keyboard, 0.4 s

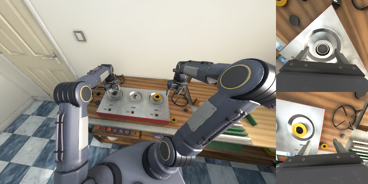R 258 520 440, 0 100 1, 99 0 14, 76. L -205 582 508, 0 100 0, 76 0 65, 88. Base. Head -18 49. Camera 1545, 0 75 66, 100 0 0

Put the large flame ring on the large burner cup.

L> a51 r11 w2
